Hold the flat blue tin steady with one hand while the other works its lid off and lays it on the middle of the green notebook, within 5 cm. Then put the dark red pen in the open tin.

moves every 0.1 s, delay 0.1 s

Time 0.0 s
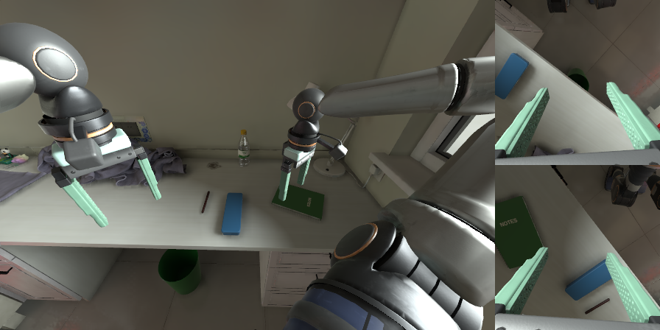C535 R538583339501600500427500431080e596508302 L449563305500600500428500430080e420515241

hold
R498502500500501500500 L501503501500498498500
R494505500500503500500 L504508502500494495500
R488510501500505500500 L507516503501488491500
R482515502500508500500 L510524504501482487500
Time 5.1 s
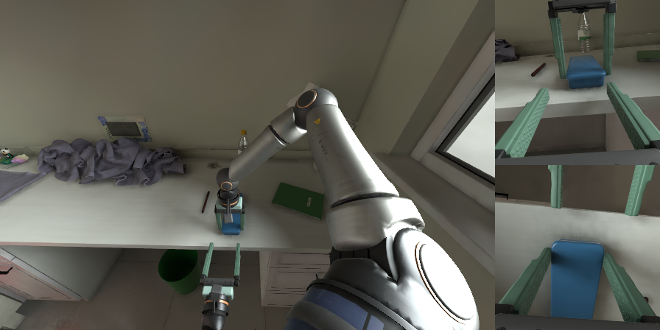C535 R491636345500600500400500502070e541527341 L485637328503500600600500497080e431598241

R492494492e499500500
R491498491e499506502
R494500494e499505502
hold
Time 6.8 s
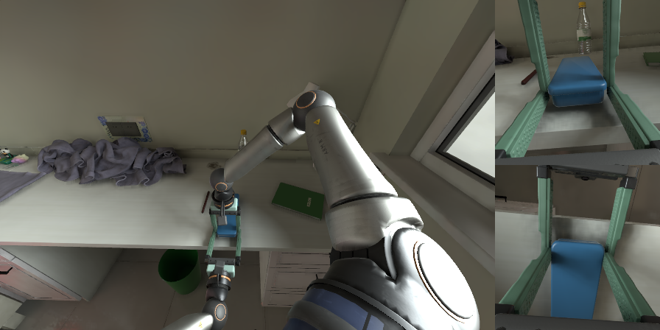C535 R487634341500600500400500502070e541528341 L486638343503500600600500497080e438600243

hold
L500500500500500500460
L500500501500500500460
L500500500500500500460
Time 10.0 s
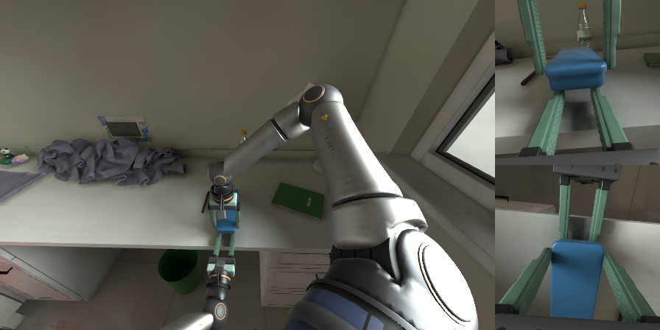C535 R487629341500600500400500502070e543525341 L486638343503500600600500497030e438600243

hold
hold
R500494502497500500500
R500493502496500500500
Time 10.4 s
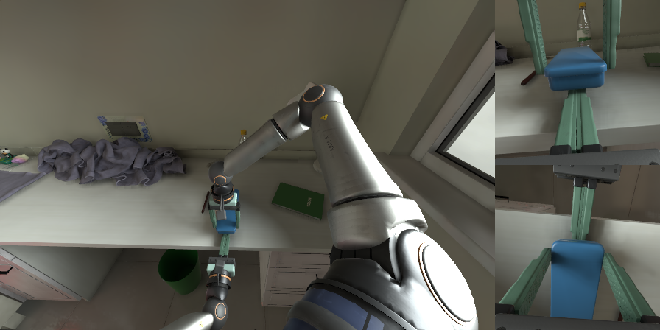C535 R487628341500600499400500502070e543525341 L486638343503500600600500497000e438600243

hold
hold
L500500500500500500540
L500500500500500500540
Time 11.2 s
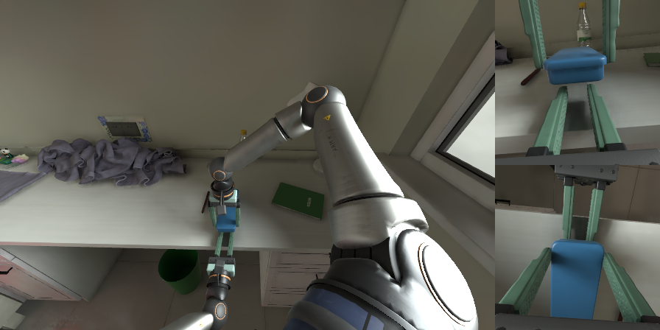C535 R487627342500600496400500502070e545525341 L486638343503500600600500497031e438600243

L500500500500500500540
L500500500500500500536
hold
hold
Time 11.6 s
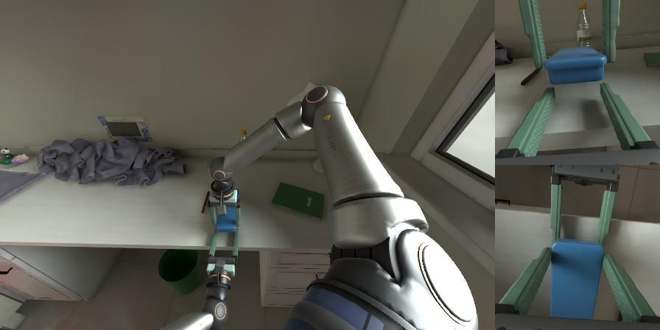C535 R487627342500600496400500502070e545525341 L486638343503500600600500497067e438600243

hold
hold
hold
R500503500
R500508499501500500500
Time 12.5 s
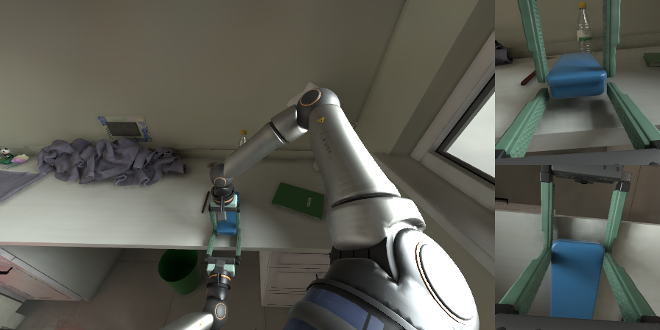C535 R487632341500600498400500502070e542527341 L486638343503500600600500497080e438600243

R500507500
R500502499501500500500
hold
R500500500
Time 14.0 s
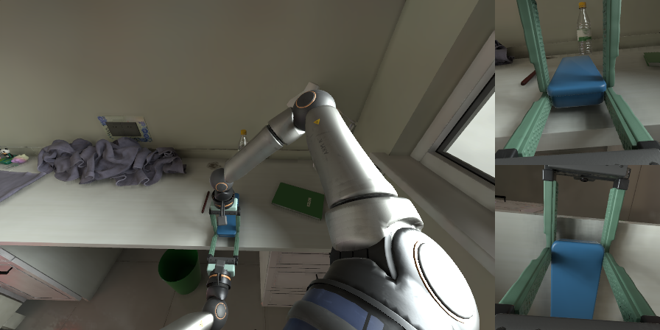C535 R487634341500600500400500503070e541527341 L486638343503500600600501497065e438600243

L500500500500500500490
L500500500500500500490
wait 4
R500498500
R500497500
R500496500
R500495500
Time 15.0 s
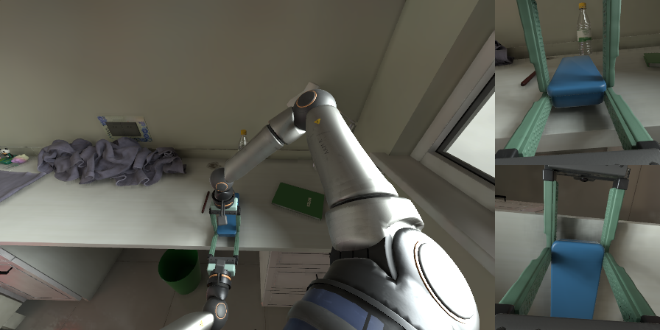C535 R487634342500600500400500503070e541527341 L486637343503500600600500497065e438600243

R500494500
R500494500
hold
R499495500
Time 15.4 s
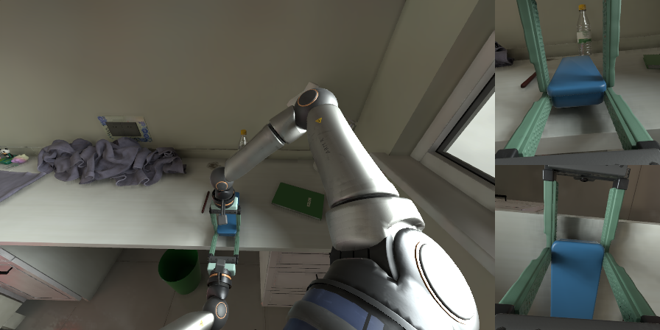C535 R487633342500600501400500503070e541527341 L486636343503499600600500497065e438600243

L498505499
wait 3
R500495500
hold
R500494499
hold
R500494499
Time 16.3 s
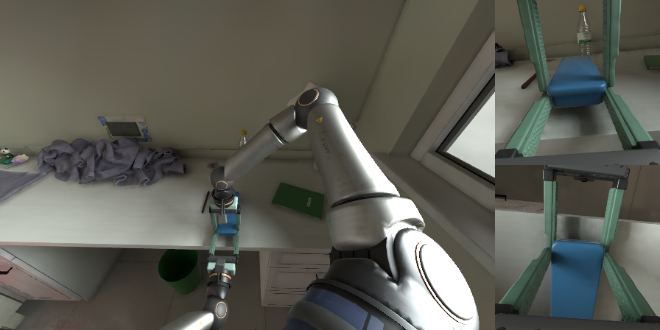C535 R487633342500600501400500503070e541526341 L486636343503499600600500497065e438600243

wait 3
R500494500
hold
R500494500
R500494499
hold
R500494499
hold
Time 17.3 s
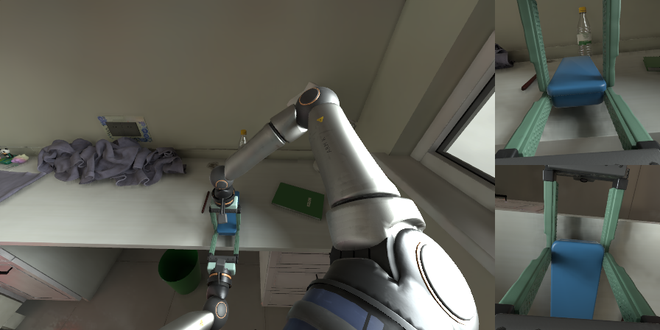C535 R487632342500600501400500503070e542526341 L486635343503498600600501497064e438600243

hold
hold
R500493500
hold
hold
R500493499
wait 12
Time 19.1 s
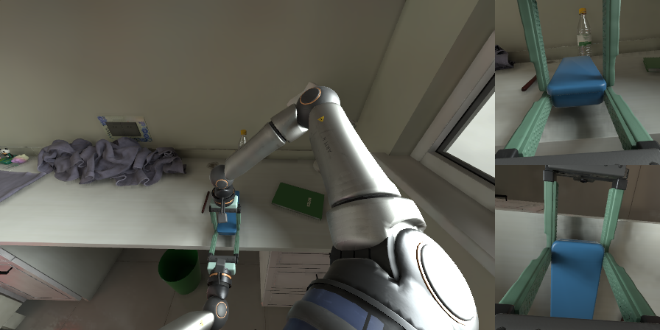C535 R487632342500600501400500503070e542526341 L486635343503497600600501497064e438600243

hold
hold
hold
hold
R500493500
hold
hold
hold
hold
hold
hold
hold
hold
hold
hold
hold
hold
hold
R500493499
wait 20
R500493500
hold
hold
hold
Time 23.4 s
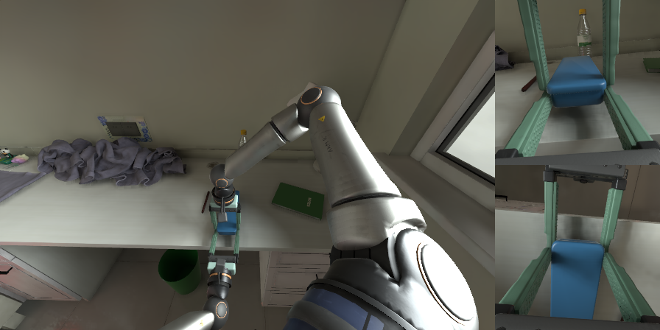C535 R487631342500600500400500503070e542526341 L486635343503497600600501497064e438600243

hold
hold
hold
hold
hold
hold
hold
R500493499
hold
hold
hold
hold
hold
hold
hold
hold
hold
hold
hold
hold
hold
R500493500
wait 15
R500493499
hold
hold
hold
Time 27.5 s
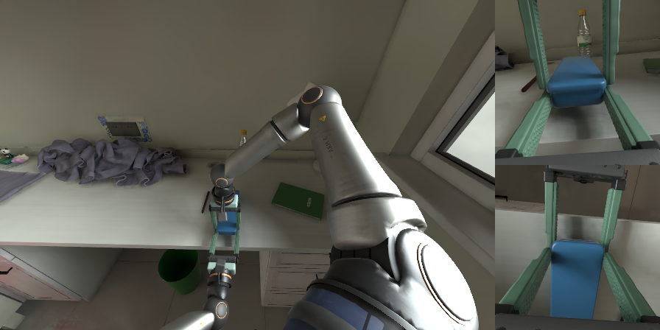C535 R487631342500600500400500503070e543525341 L486635343503497600600501497064e438600243

hold
R500493500
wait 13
R500493500
hold
hold
hold
hold
hold
hold
hold
hold
hold
hold
hold
hold
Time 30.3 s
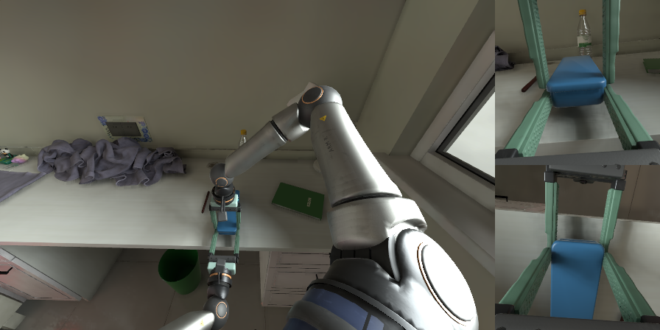C535 R487630342500600500400500503070e543525341 L486636343503498600600501497064e438600243

R502499500
hold
hold
hold
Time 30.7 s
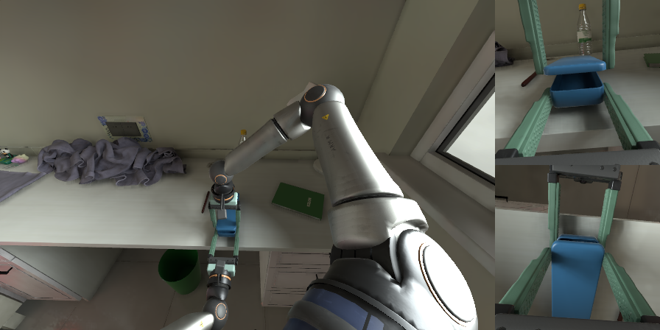C535 R487628342499600500400499503070e544525341 L486637343503499600600501497064e439600243

R501494501497500499500
R501487503492499500500
R500480506488500500500
R500476508485500500500
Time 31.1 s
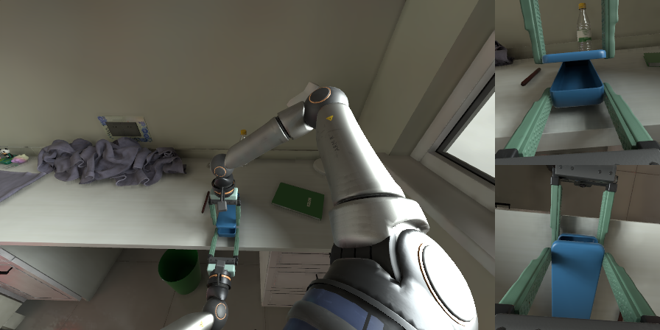C535 R487625342499599490400500502070e546526341 L486638343503500600600501497064e439600243

R500475510484500500500
R502476511485499500500
R507480510488495499500
R512486509492491499500
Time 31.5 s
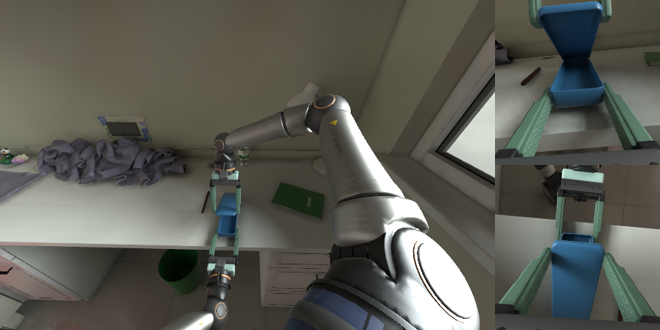C535 R487614346499594465400499502070e549530342 L486638343503500600600501497064e438600243

R518493509496487499500
R520497508500485498500 L499500500500501499500
R521494508501486498500
R520490508502490498500
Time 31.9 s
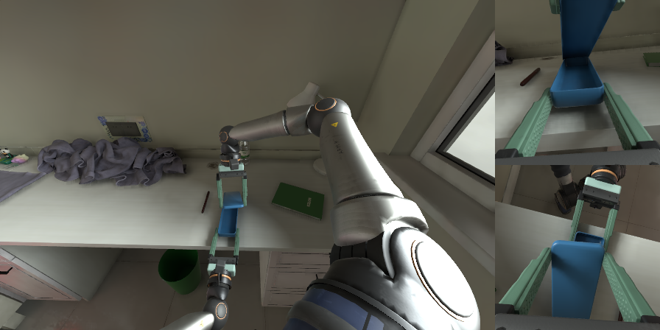C535 R494611349506591459401499484070e550532343 L486638343504500600600500496064e439600243

R516487507501496499500
R512487505e507490496
R507491503e503491497
Re500496499
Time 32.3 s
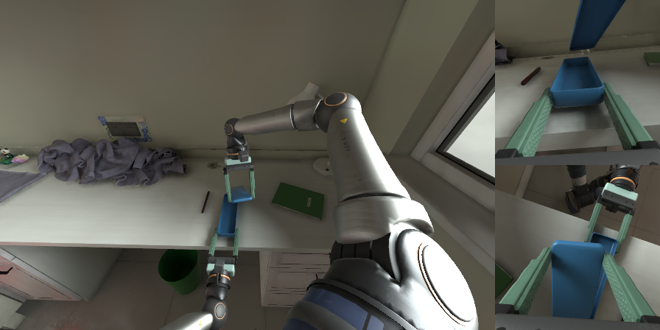C535 R501605352509591461402500478070e554529341 L486638343504500600600500496064e438600243

hold
hold
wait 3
R499500499
hold
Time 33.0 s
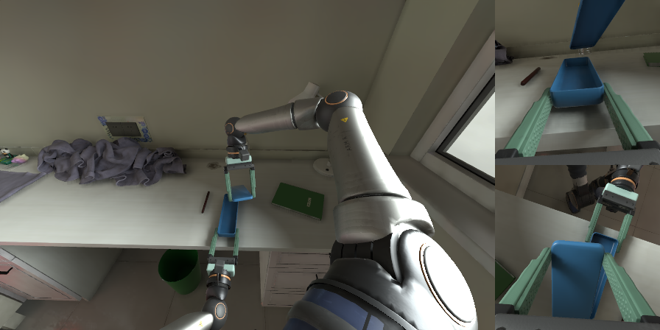C535 R501605352509591461402500478070e554528341 L486638343504500600600500496064e438600243

hold
hold
R509503502502500501500
R520506504505500502500
R535509507509500502500 L500502499
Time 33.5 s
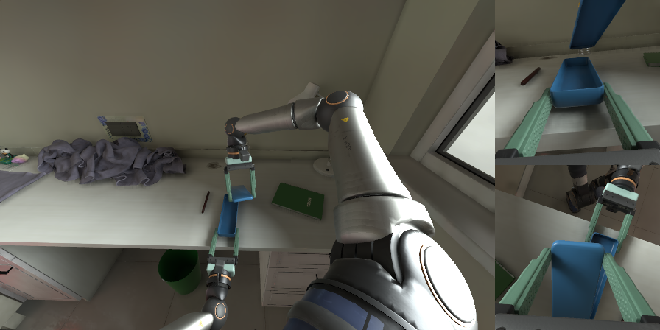C535 R502606352509592462402500478070e556528341 L486638343504500600600500496064e439600243

R546512509513500502500 L500504499e503499503
R552514509515500503500 L501505500e504497505
R553515510514500503500 L501504501e504497505
R548514509513499503500 L499503500e502499503
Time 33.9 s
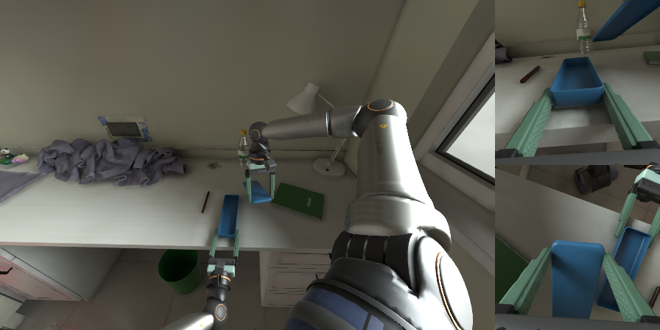C535 R521611355504598478402500479070e578533335 L486639343504500600600500496064e439599244

R541513508511499502500
R539512508510500501500e532571467 L500501500500500500516
R547515510509501500500e524563461
R557517512508501500500e520552456
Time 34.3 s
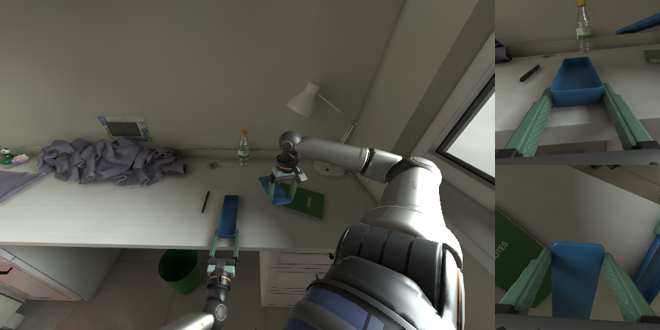C535 R539617359499600496403498477070e599562322 L486639343504500600600501496065e439599244

R557519512506500500500e515537459
R555519510504500499500 L500500500
R542515508 L500492499e495500497
R529511505 L500482499e489500495
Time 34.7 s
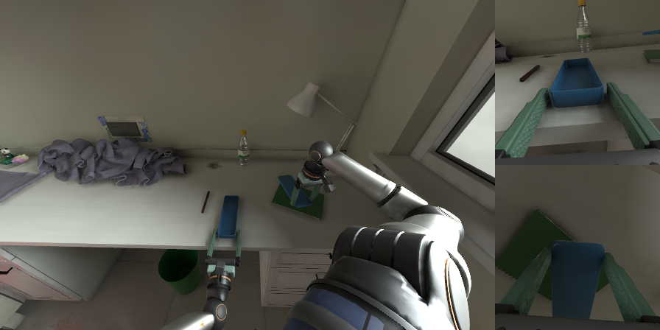C535 R562625363498600505402499478070e606579305 L486640343504500600600501496080e440599244

R515505503 L499469500
R505501501501500499500 L497460498
R501500500 L485463487
L472473474
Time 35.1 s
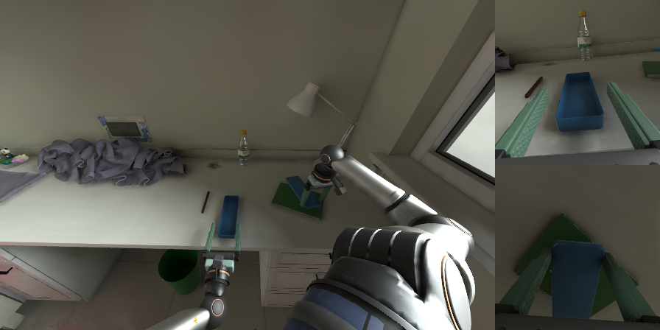C535 R570628364499600505402500478070e607581301 L485628342503500600600500497080e432596243

L464482466
L463488464e459487472
L470493471e470489477
L479495482e481492483
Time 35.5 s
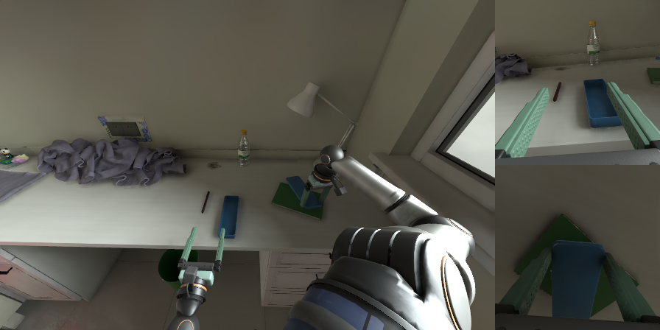C535 R570628364499600505402500478070e607581301 L471619329503501600600500497080e414590234

L489498490e490497490
Le497500497
hold
hold
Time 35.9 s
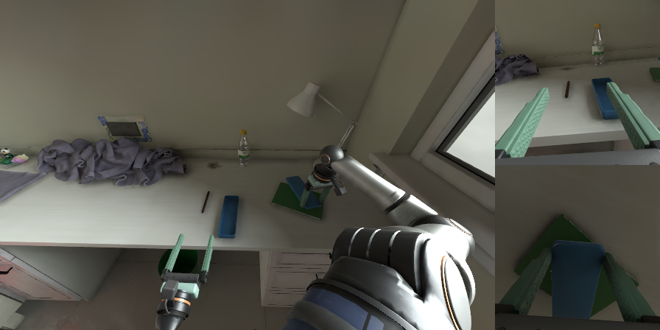C535 R570628364499600505402500478070e607581301 L466617324503500600600500497080e409588229

R498507499
R497515498
R497521497
R496522497
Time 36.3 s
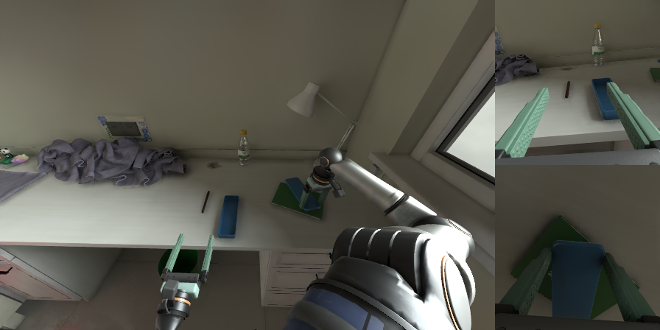C535 R569631364499600505402500478070e607582300 L466617324503500600600500497080e409588229

R497518498
R499511500
R501506499
R501503499499500500510
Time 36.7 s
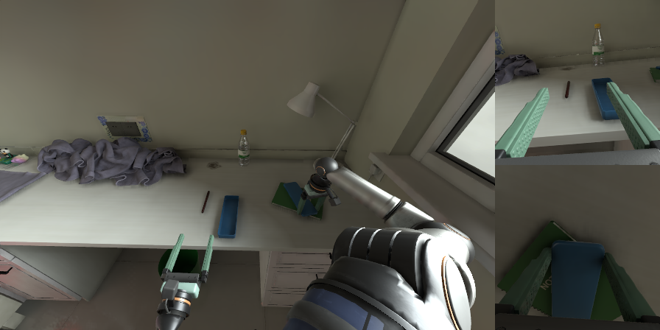C535 R568638363499600506402500478070e606584299 L466617324503500600600500497080e409588229

hold
hold
R501503500
hold
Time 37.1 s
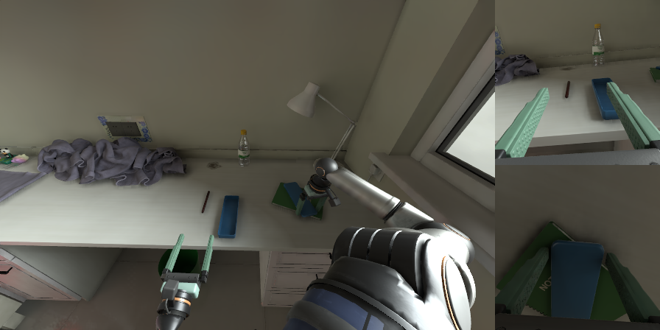C535 R568638363499600506402500478079e606584299 L466617324503500600600500497080e409588229

hold
R501501500
R501493500
R500481499
R498464494
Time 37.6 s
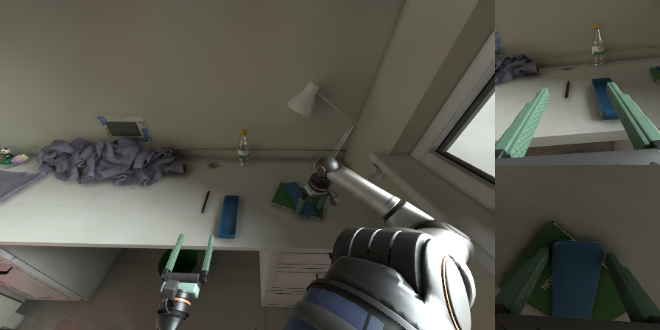C535 R568636363499600505402500478080e606583299 L466617324503500600600500497080e409588229

R497454488
R496450480e506487499
R494453474e507484499
R494464477e504490500
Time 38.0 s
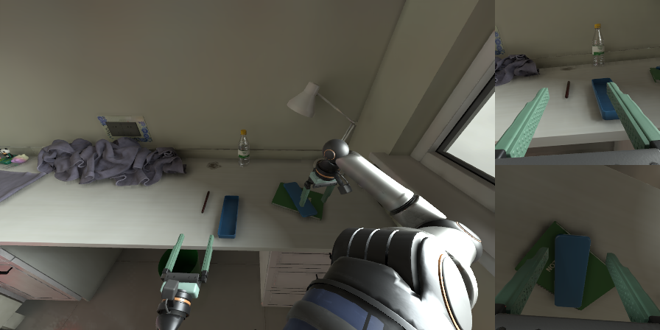C535 R567617357498600506402500478080e608581299 L466617324503500600600500497080e409588229

R496477485e502494501
R498488493499500500500e502495501
Re501497501
hold
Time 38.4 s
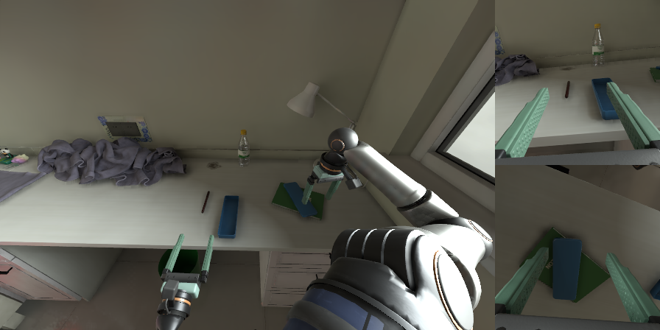C535 R565608351499600506402500478080e609577299 L466617324503500600600500497080e409588229

hold
hold
R499501500
R497502500499501501500
R495503501498502502500
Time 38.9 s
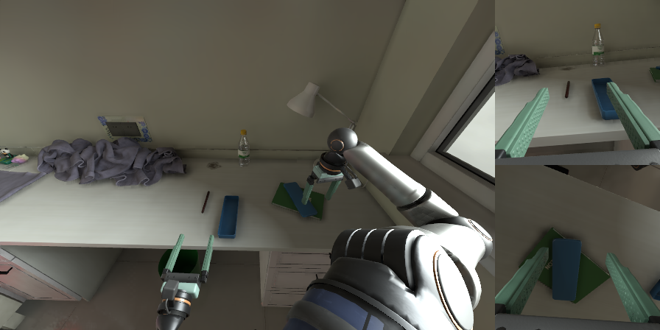C535 R565608351498600505402500478080e609577299 L466617324503500600600500497080e409588229

R494505502498503503500e496507503
R492507502498503504500e494511503
R490508502497503505500e494510503
R487509502496504505500e494510504
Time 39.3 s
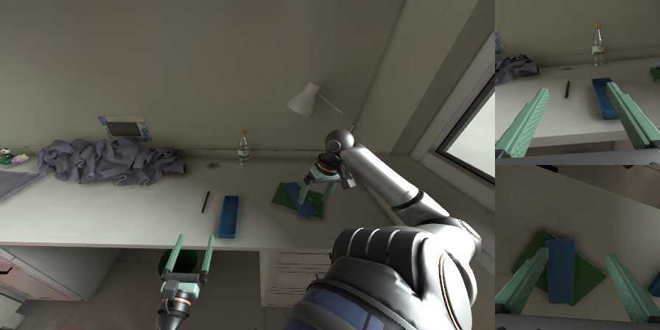C535 R562610352494600502402494482080e608579300 L466617324503500600600500497080e409588229

R484510502496504506500e492511506
R481511503496504507500e490513506
R480511503495505507500e488513508
R477511504494505507500e487513510
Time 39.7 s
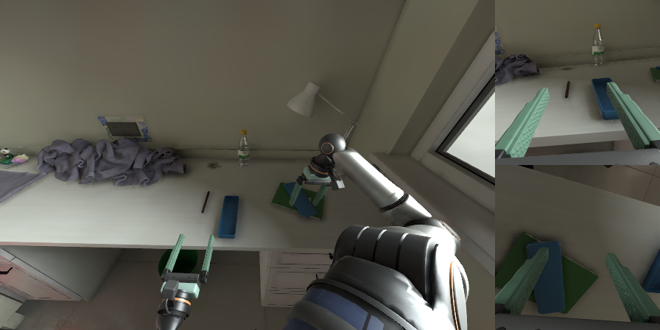C535 R554615353484599496402484489080e604584303 L466617324503500600600500497080e409588229

R474511504494504507500e486513511
R470510504494504507500e484513512
R468509504493504507500e482512513
R465508504493504507500e480511514
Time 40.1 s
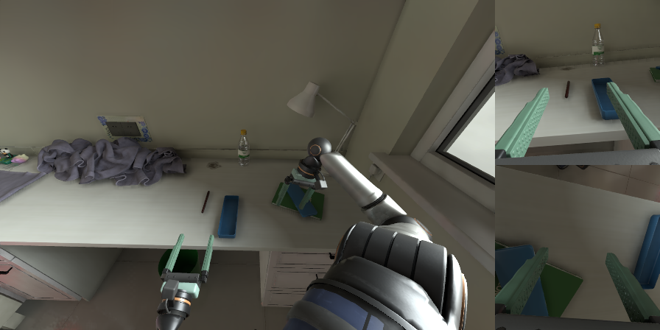C535 R542619355474596488404474498080e598589308 L466617324503500600600500497080e409588229

R463507504493503506500e479510515
R461506504493503505500e477509517
R460505504493503505500e475508517
R460504503494502504500e474506517
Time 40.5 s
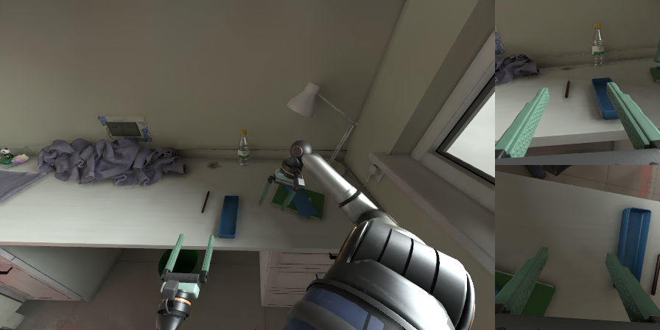C535 R526623356466592479406466506080e588593315 L466617324503500600600500497080e409588229

R458503503494501503500e473503518
R456503503494501502500e471501519
R456502503495501500500e470499519
R457500502496501499500e470496519
